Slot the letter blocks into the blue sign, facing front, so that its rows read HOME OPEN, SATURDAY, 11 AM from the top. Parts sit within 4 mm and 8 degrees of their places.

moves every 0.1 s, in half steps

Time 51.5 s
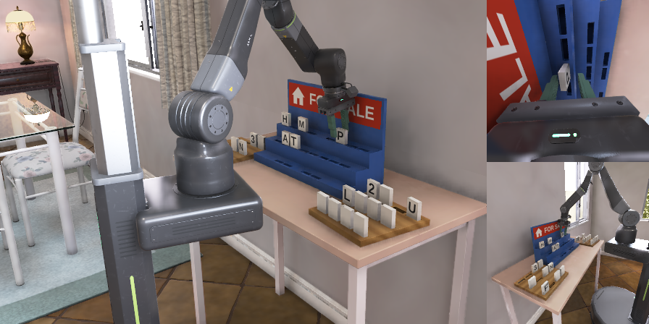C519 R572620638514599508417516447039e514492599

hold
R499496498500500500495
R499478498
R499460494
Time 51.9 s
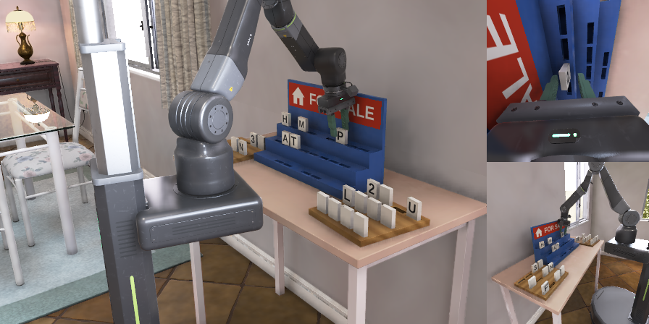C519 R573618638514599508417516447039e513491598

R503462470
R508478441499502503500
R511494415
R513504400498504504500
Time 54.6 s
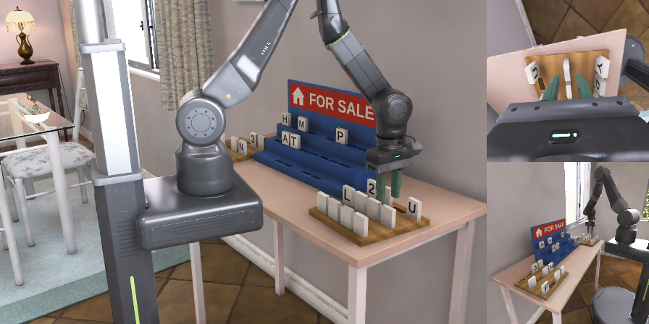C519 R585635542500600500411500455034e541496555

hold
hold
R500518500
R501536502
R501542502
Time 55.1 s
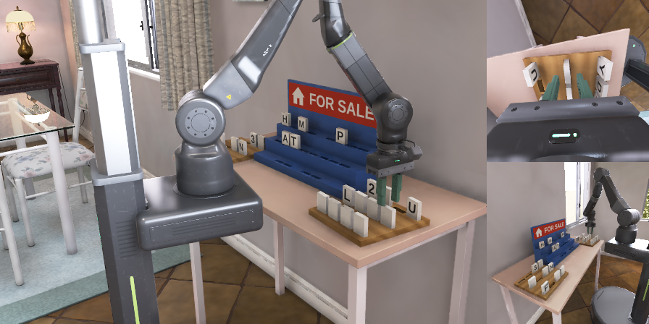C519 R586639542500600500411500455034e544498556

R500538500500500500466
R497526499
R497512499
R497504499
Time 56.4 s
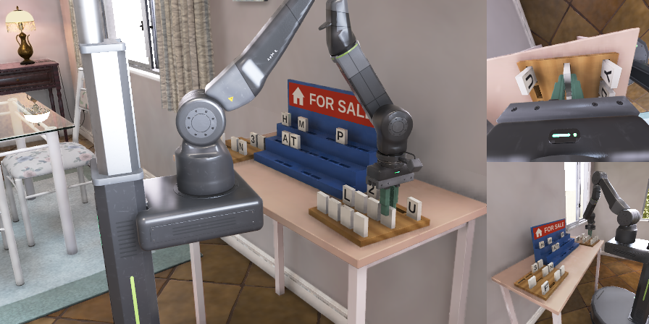C519 R586644542500600500411500455011e548502556

R497448499
R498444501500496500500
R509442506498474497500
R517442513497446495500
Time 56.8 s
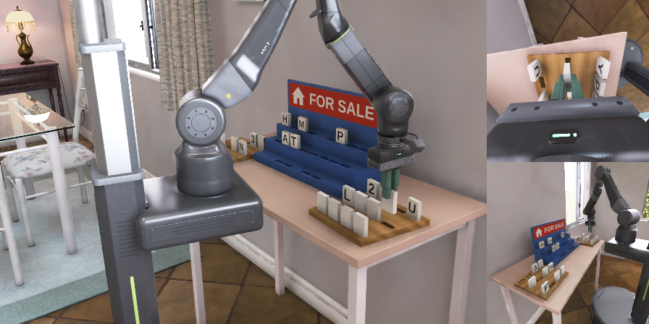C519 R587632542501600500415501448011e539494556

R515446528497424495500
R510452546497410495500
R501456566496404493500
R494462581496402493500
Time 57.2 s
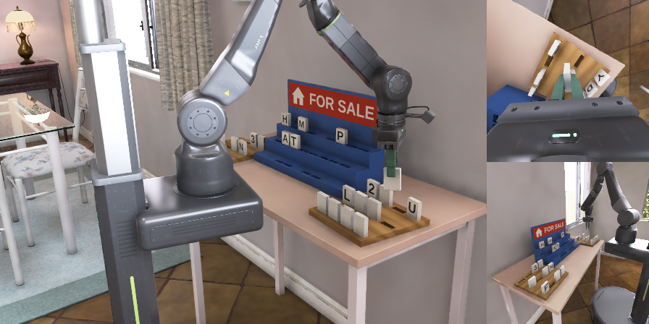C519 R589621552506600499464501407011e531488560

R488468595494400494500
R485472604495400496500
R478476613497400495500
R475478615496400493500
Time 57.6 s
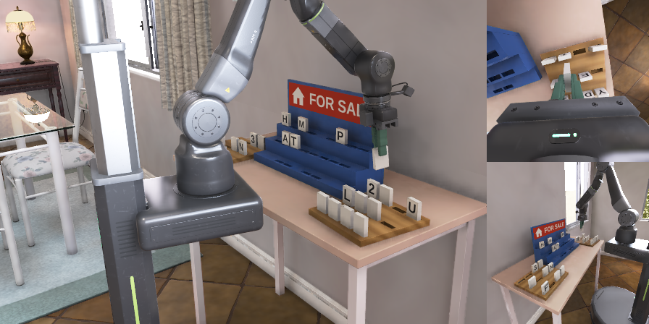C519 R587615575510599501539497408011e522485570

R472482617495400492500
R472484617495400492500
R472488614495400492500
R474490609493400493500
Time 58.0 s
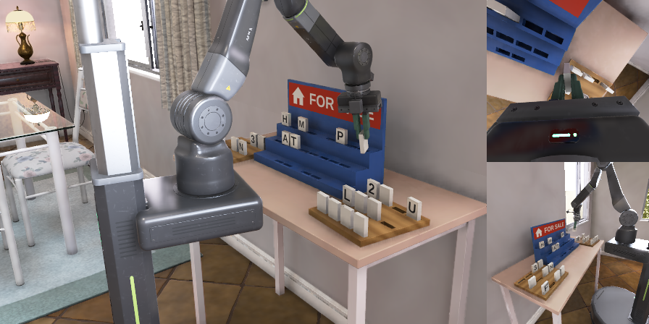C519 R581611601514599505592489462011e515484579

R473492597492402491500
R476494586491404489500
R481494571492414491500
R485496554493430493500
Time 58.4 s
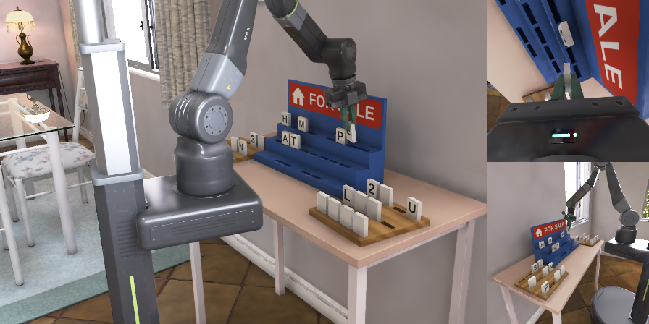C519 R576610621516598509593482533011e511485587

R490498530497456495500
R496498512499480498500
R498498501500492500500
hold
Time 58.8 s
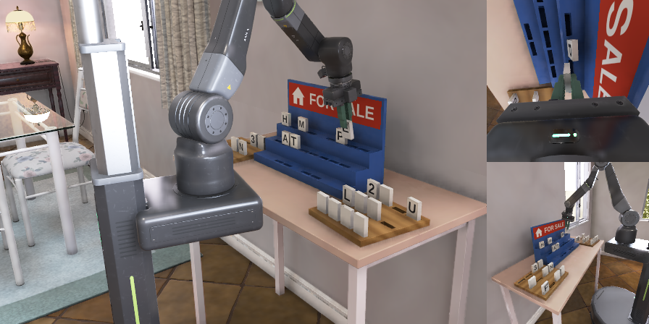C519 R575610625516598510583481553011e511485588

hold
R499498498
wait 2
R498498497
hold
R500498496
hold
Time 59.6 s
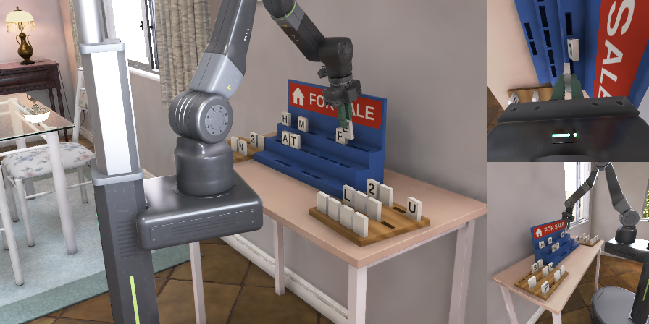C519 R575610625516598510583481553011e511485588

hold
hold
R510510505
R521522511
R517528508
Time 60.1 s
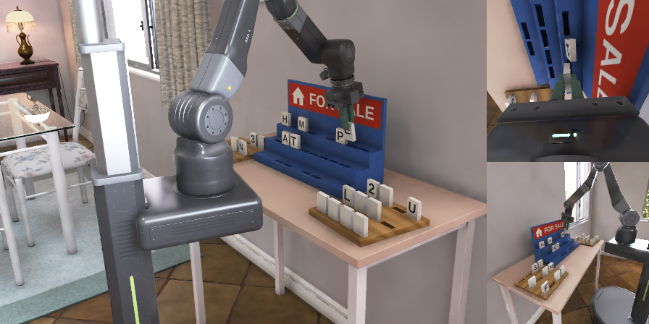C519 R577613626515598510583482553011e513487590

R509526504
R503524501499500498500
R499520498498500501500
R499516498
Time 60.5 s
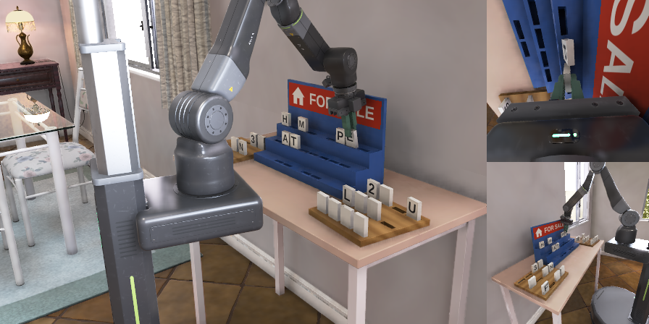C519 R579618627515598509583482553011e517490593

R500510500499500503500
R499504498
hold
hold
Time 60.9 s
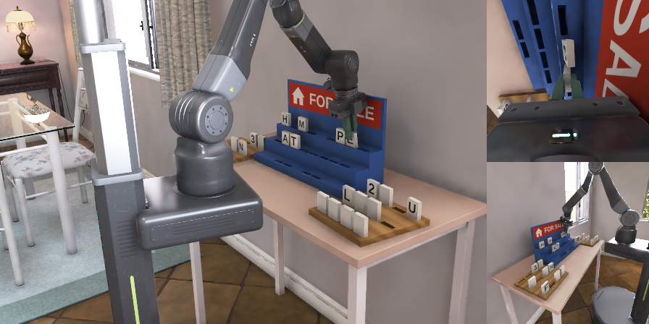C519 R579620627514599509583483553011e518491594

R499500498500500500528
hold
hold
hold
hold
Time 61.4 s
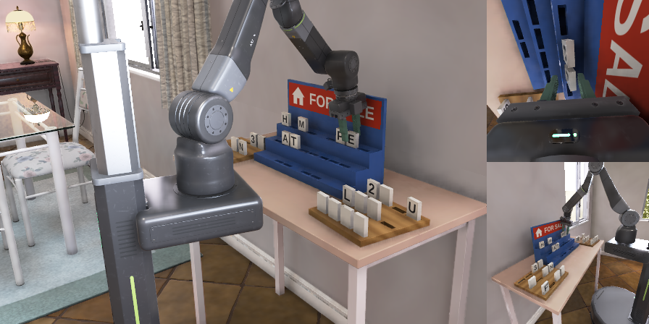C519 R579620627514599509583483553039e518491594

hold
hold
hold
R498476497500500500495
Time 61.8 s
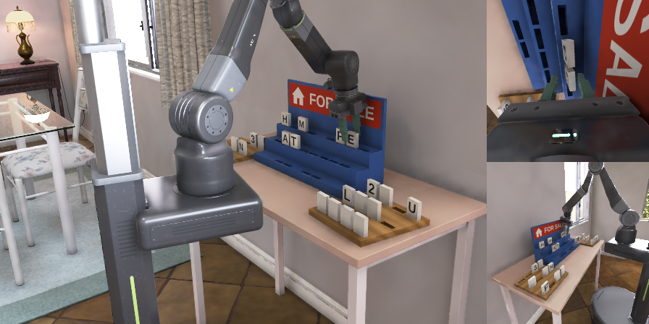C519 R579620627514599509583483553039e518491594

R499458494
R506462472498502501500
R517480447
R526498425498502504500
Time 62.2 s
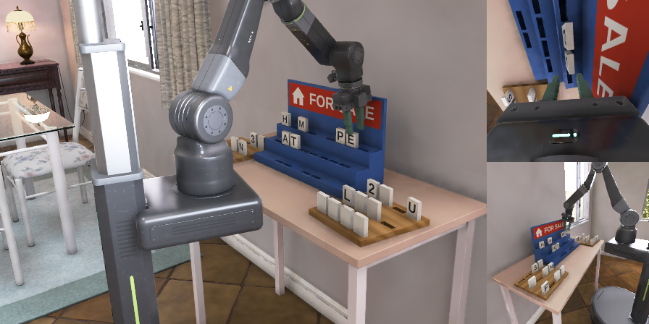C519 R582613619513599508584485552034e516488589

R530510408497504507500
R535520393497504507500
R538526384496504505500
R539532381496504505500
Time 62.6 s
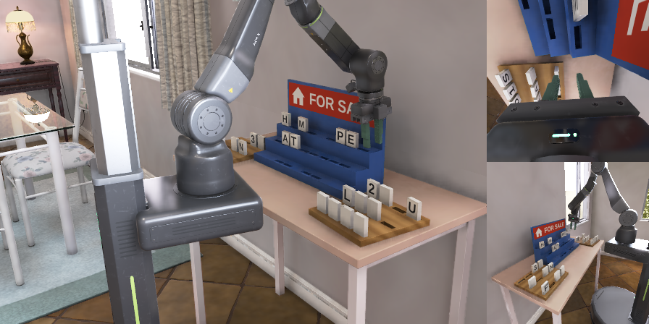C519 R589618599509599506586489550034e525489581

R539536381497504507500
R539538381495506508500
R538540384494506506500
R535540391496504505500
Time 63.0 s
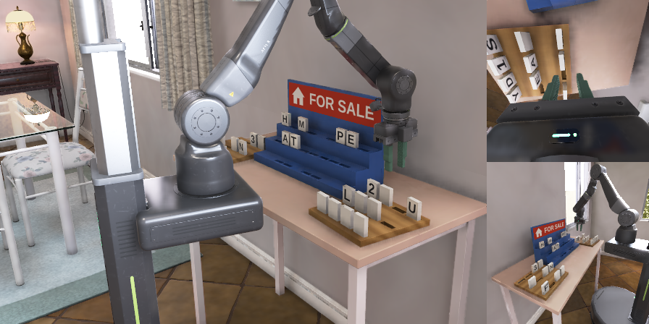C519 R599627570503600503588496547034e538495571

R532536400496504505500
R528530416495504503500
R521524435497502502500
R512516459
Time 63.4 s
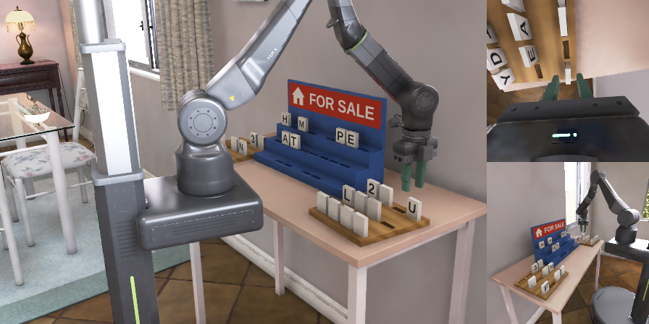C519 R604634554500600501589499545034e547502562

R506506482
R500500496
hold
hold
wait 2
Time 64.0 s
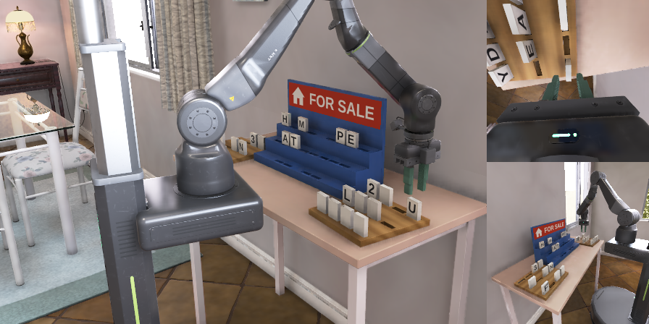C519 R605635551500600501589499545034e548503560

hold
R498498504
hold
hold
hold
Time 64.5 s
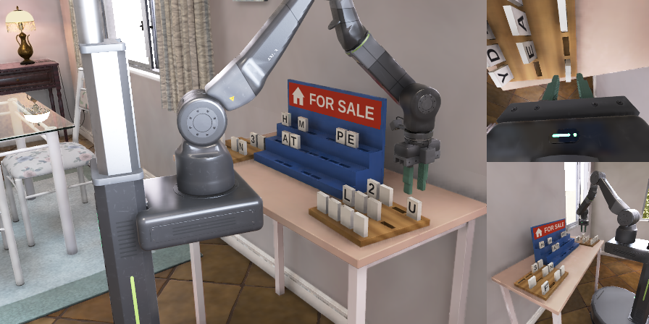C519 R605635552500600501589499545034e548503561

R500516500
R500536500
R500544500
R498538501500500500466
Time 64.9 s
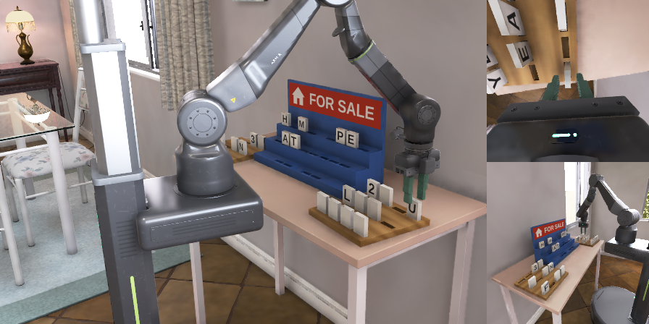C519 R605642552500600501589500545034e552507561

R498526501
R497512499
R497504499
hold
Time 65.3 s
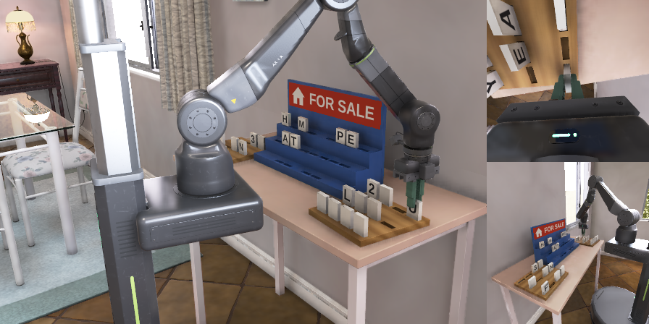C519 R605645552500600501589499545011e554509561

hold
R497482499
R497464499
R498450501
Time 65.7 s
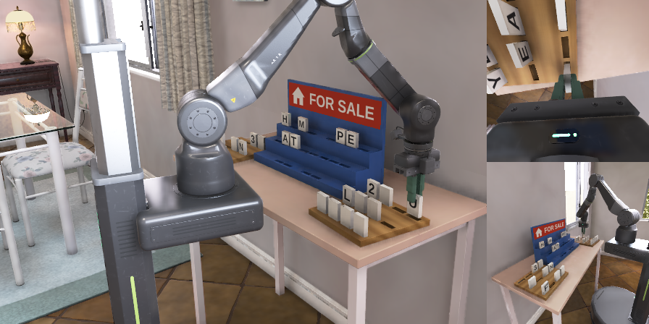C519 R605641552500600501589499545011e552507561

R496444505
R487444520
R473450540
R461458562
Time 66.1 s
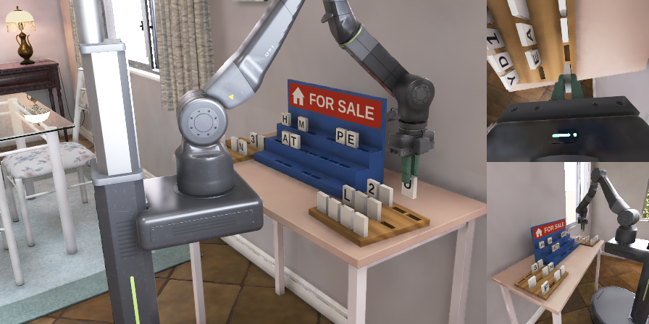C519 R601628558500600500589499545011e544499563

R452464577500498500500
R445470589500496500500
R438474598
R434480605501498502500
